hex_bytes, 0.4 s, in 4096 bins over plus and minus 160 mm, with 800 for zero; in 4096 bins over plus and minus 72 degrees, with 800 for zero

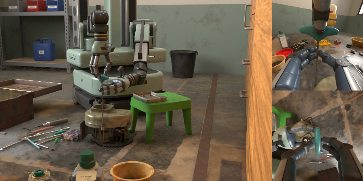R -152 237 1452, 0 100 0, -68 0 -74, 25, tips 0 -21 145, 12 20 147, -12 21 147. L -147 309 1456, -67 11 -74, -74 0 67, 0, tips 0 9 146, 12 -8 147, -12 -9 147. Camera 585, 0 21 98, 100 0 0

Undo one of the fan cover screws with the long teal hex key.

80280180C800800800D2F8008297FF8007DF8008007D2800800800800800800800FFF80081F80D8007F3807800800800
